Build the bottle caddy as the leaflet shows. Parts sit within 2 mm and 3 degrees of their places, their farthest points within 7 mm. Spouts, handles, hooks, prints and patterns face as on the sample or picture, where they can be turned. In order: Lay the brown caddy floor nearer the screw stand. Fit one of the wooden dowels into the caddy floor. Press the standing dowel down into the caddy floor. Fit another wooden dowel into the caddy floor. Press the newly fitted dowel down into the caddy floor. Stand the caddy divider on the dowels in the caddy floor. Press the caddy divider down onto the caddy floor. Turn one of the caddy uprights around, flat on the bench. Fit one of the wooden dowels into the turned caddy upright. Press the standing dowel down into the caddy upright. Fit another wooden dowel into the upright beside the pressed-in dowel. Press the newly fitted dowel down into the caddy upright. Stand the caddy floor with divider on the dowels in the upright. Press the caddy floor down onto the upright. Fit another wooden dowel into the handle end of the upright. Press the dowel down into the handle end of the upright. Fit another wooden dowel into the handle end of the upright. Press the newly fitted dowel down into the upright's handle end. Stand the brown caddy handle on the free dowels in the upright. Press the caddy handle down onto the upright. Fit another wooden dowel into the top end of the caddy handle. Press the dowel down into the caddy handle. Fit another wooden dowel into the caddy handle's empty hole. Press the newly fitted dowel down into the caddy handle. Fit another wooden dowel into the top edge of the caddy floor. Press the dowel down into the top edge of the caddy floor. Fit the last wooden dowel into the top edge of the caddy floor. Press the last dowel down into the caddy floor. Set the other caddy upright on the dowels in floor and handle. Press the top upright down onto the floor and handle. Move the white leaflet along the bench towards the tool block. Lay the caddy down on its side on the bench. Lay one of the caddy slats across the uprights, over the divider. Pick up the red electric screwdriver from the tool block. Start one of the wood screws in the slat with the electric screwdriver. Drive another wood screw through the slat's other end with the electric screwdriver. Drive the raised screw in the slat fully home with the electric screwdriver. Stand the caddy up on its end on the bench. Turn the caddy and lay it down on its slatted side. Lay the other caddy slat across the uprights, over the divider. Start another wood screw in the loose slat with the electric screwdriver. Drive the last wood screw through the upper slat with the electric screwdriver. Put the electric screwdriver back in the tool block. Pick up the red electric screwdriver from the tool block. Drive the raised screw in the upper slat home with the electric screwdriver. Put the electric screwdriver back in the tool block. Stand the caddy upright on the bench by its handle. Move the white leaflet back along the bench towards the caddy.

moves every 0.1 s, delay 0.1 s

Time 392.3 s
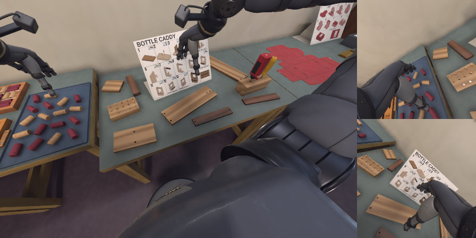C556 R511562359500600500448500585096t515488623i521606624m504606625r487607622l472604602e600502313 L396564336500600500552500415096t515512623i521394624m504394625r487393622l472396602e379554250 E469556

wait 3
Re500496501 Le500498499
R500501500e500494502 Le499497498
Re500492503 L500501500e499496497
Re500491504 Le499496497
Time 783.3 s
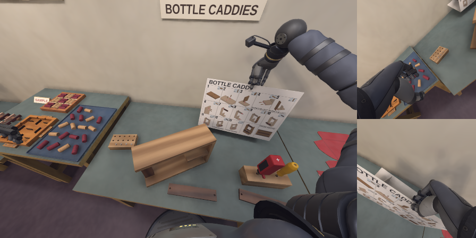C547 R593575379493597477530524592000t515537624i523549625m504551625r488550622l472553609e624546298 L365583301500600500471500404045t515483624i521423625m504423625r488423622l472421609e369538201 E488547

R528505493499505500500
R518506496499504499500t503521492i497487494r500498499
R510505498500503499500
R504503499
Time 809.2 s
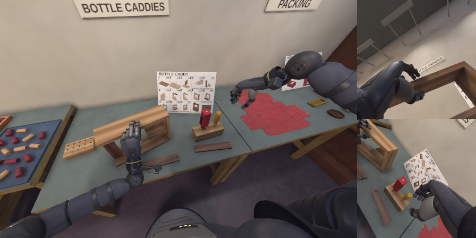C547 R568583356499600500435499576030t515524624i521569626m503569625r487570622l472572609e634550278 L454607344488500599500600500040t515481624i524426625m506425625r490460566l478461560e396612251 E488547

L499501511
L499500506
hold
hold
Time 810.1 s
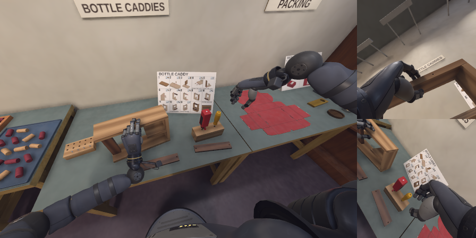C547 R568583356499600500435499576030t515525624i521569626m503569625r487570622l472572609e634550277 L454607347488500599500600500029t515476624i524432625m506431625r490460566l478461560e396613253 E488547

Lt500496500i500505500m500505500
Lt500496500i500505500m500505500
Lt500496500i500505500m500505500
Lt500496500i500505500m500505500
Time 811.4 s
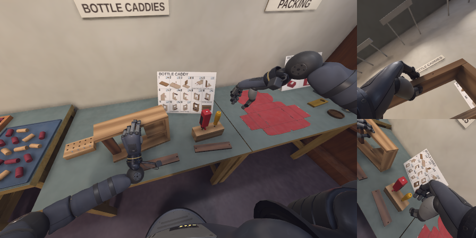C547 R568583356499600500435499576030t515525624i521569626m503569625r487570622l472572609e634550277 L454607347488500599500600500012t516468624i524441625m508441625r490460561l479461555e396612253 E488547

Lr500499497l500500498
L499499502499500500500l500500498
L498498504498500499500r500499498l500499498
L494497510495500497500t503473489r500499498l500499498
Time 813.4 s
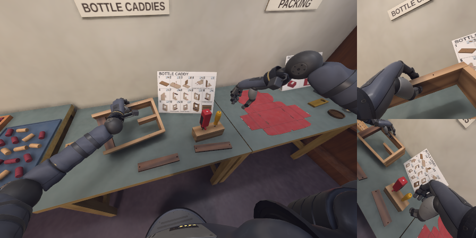C547 R568582355499600500435499576030t515525624i521569626m503569625r487570622l472572609e635550277 L426617391508575565543557430012t514468624i521441626m508441625r490457556l478458551e391594272 E488547

L486514521486500491500
L486517520487500491500
L488519519487500491500
L489519516488500492500
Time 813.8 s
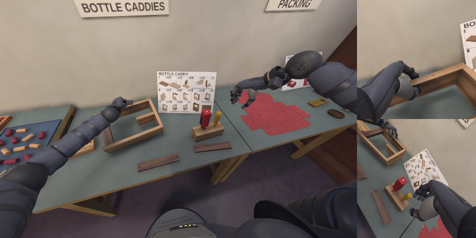C547 R568582355499600500435499576030t515525624i521569626m503569625r487570622l472572609e634550277 L421626399518586548549535420012t514468624i522441626m508441625r490457556l478458551e395588281 E488547

L491518514489500493500
L492516511491499493500
L494515509492499493500
L494514507492500494500
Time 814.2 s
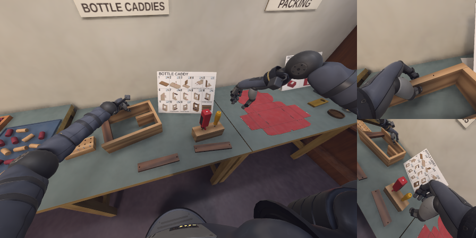C547 R568582355499600500435499576030t515525624i521569626m503569625r487570622l472572609e634550277 L418635404526590534552517416012t514468624i522441626m508441625r490457556l478458551e401584289 E488547

L495515506493500494500
L495514506494499494500
L496512506494499495500t508465484i499518492
L497508504496500496500
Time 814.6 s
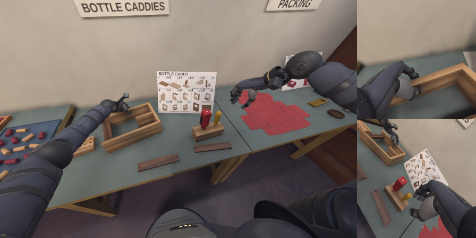C547 R568582356499600500435499576030t515525624i521569626m503569625r487570622l472572609e634550278 L416641407532592524552504415012t514468624i522442626m507441625r490457555l478458550e411582296 E488547

L498510502497500496500
L498511502t507464483i497515493
hold
hold
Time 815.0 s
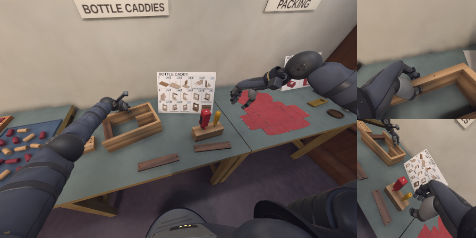C547 R568582356499600501435499576030t515525624i521569626m503569625r487570622l472572609e634550278 L415641409533592521552501414012t515469625i525443625m508442625r490457555l478458550e416580300 E488547

hold
L499500502500500500500
hold
hold
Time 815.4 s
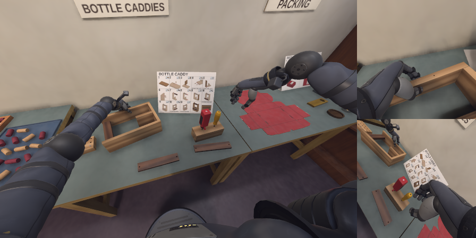C547 R568583355499600500435499576030t515525624i521569626m503569625r487570622l472572609e634550277 L415641409532593520552501414012t515469624i525443625m508442625r490457556l478458550e416580299 E488547

hold
hold
L500497499500500500500
hold
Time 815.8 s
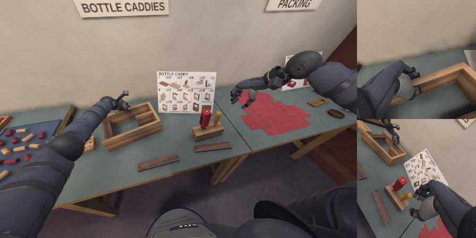C547 R568582355499600500435499576030t515525624i521569626m503569625r487570622l472572609e634550277 L415641408532593520551501414012t516469624i526442625m508442625r490456556l478458551e416579299 E488547

hold
hold
L500499500t506471488i496512495m498515492
Lt502488497i498505499m499506498
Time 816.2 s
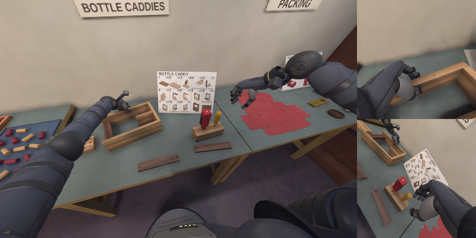C547 R568582355499600500435499576030t515525624i521569626m503569625r487570622l472572609e634550277 L415641409532593520551501414012t516469624i525442625m508442625r490457556l478458551e416580299 E488547

Lt500501500i500499500m500499500
Lt500502500i501498500m499498500
Lt500503499i501497499m500497499
Lt500503500i501496500m500496500
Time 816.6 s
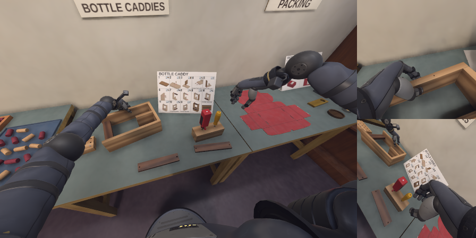C547 R568582356499600500435499576030t515525624i521569626m503569625r487570622l472572609e634550277 L416640409532592521551501414017t515472625i525440625m508439625r490457556l478458551e416579299 E488547

Lt500509500i500489500m500489500r500500503l500501501
Lt500510500i499486500m499487500r500502506l501502505
Li498489500r501504505l501501504
Lt500503500m499495500r500502505l501501506
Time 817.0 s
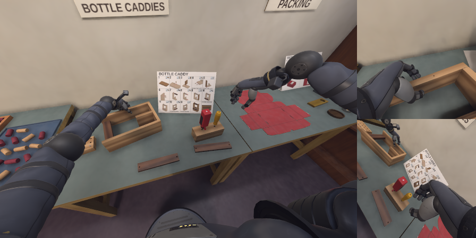C547 R568582356499600500435499576030t515524624i521569626m503569625r487570622l472572609e634550277 L415640409532592521552501414040t515481624i525426625m507426625r490459561l478460554e416580299 E488547

Lm499498500r500499503
Lr500499504l500501504
Lr500500503l500500502
Lr500501503
Lr500501503
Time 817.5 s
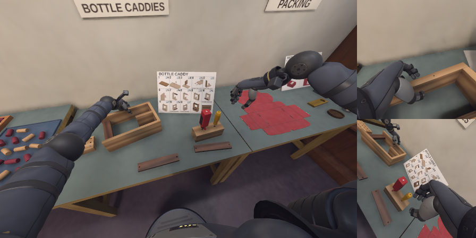C547 R568582356499600500435499576030t515525624i521569626m503569625r487570622l472572609e634550278 L415640409532592521552501414042t515482625i524425625m506424625r490460566l478461559e416579299 E488547

Lr500501503
hold
Rt500497500i500503500m501503501r500503500l500503500 L500502499
R498501501500498500500t500489500i500511500m501511501r500511500l500511500 L499506497500499498500
R496502501500496500500t500481500i500519500m500517501r500514501l501516501 L497509495501499496500r500499501
R492503503500493500500m500516500r500514500 L494505492500499495500
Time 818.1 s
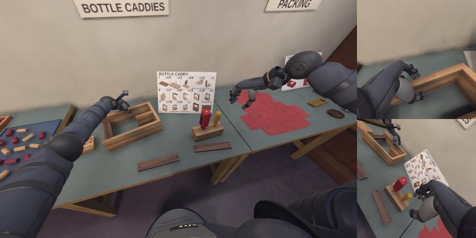C547 R568583356499600500433499574050t515515625i521580626m504579626r487579622l472583610e634550278 L415640409534592522552502415042t515482625i524425625m506424625r490460567l478461559e414580299 E488547

R487505504500490500500r500510500 L491498489
R483506505500486500500r500505499l500503499 L487489487500500497500r499500500
R481507506500483499500 L486479485501502498500r500500499
R482507506500482499500 L487473478500505501500
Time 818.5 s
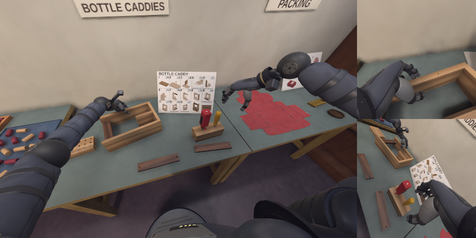C547 R562585358500600500420500560069t515505624i521588626m504589626r487588621l473589609e632551284 L411635403537590522551500414042t515482625i524425625m506424625r490460567l478461559e403581292 E488547

R483508505499483500500 L489472470500508503500
R483508505500483500500 L490474462500511505500r500500499
R482507506500482500500 L491476456499512506500e459488463
R482508505500482500500 L491478453499512506500
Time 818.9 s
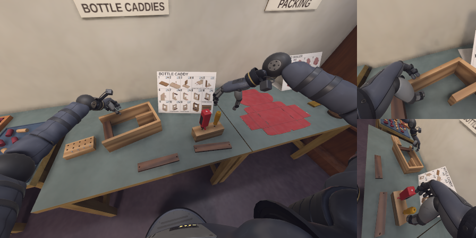C547 R554589360500600499407500537069t515505624i521588626m504589626r487589621l473590609e627553294 L406624388532593517539503408042t515482625i524425625m506424625r490460566l478460559e386577278 E488547

R483508505500483500500 L492479452499513505500
R484508506500483500500 L493478453499513505500
R485508506500482501500 L492476453499513506500
R485509505500482501500 L491476454499513507500
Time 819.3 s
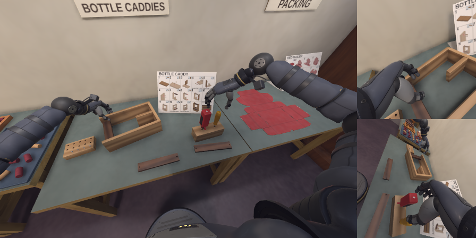C547 R547592363500600499401500511069t515505624i521588626m504589626r487589621l473590609e620555303 L403615368526596511522505402042t515482625i524425625m506424625r490460566l478460559e373572261 E488547

R485508505500483500500e484502518 L491476454499513506500
R487508504501483500500 L491476455499513506500
R489507504501482500500 L490476455499513506500
R492508502500484499500 L491475456499513506500
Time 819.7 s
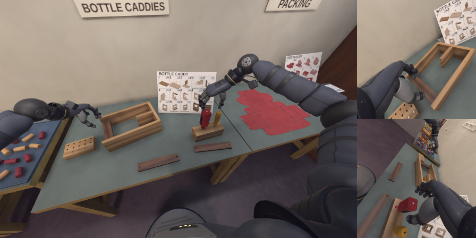C547 R541596365499600500401499485069t515505624i521588626m504589626r487589621l473590609e613557311 L399605348518598506503506400042t515482625i524425625m506424625r490460566l478460559e366564244 E488547

R494507502500487499500 L491475456499513506500
R496506501500491500500 L491475455499513506500
R498504500500494500500 L491476455499512506500
R500502500 L492478460499511506500
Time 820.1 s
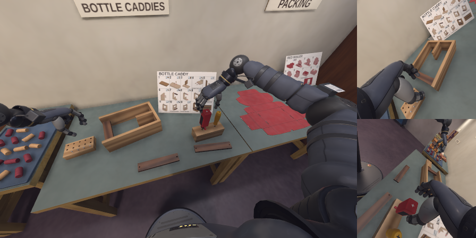C547 R539598365500600500405500470069t515505624i521588626m504589626r487589621l473590609e609558314 L394595329509600503484504401042t515482625i524425625m506424625r490460566l478460559e364556227 E488547

L493481466499510505500
L495486476499508503500
L497491485499505502500
L498495493
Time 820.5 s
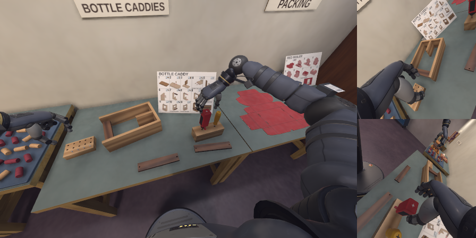C547 R539599365500600500405500470069t515505624i521588626m504589626r487589621l473590609e608558315 L392589317504600501473502404042t515482625i524425625m506424625r490460566l478460559e364552218 E488547

hold
hold
hold
R500503499501500500500
R499508498502500500500
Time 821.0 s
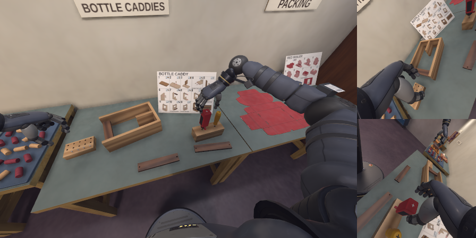C547 R539599365500600500405500470069t515505624i521588626m504589626r487589621l473590609e609558314 L392588317504600501473502404042t515482625i524425625m506424625r490460566l478460559e364551217 E488547

R499515498502500499500
R500520499502500499500
R500524499
R500526500501500500500e501506498
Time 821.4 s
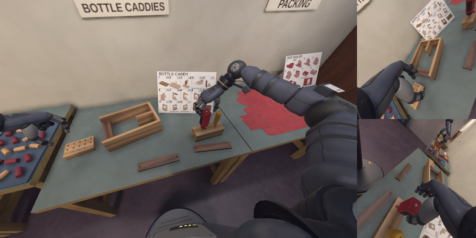C547 R539606365501600503405502470069t515505624i521588626m504589626r487589621l473590609e610561313 L392588317504600501473502404042t515482625i524425625m506424625r490460566l478460559e364551217 E488547

R500527501
R500527501
R500524501
R501520501
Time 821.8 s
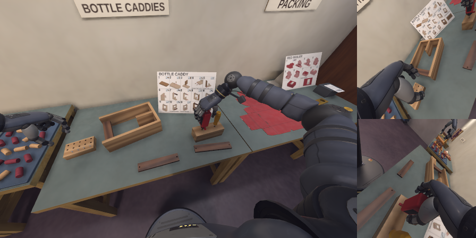C547 R539618365501600503405502470069t515505624i521588626m504589626r487589621l473590609e609565313 L392589317504600501473502404042t515482625i524425625m506424625r490460566l478460559e364551217 E488547

R501513500
R500508500
hold
hold
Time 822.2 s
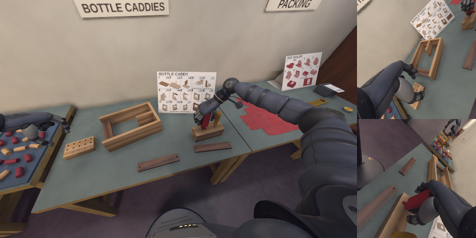C547 R539622365501600503405502470069t515505624i521588626m504589626r487589621l473590609e608567313 L392588317504600501473502404042t515482625i524425625m506424625r490460566l478460559e364551217 E488547

Ri500497500m500496500r500495500l500497500
Ri500496500m500495500l500496500
Rm500495500r500495500
Ri500496500m500495500r500495500
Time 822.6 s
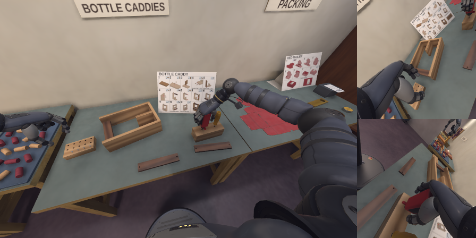C547 R539622365501600503405502470065t515505624i521585626m504584626r487584621l474583611e608567313 L392588317504600501473502404042t515482625i524425625m506424625r490460566l478460559e364551217 E488547

Ri500496500m500495500r500495500
Ri500496500m500495500r500495500l499503498
Ri500495500m500494500r500495500l499508498
Ri500495500m500494500r500495500
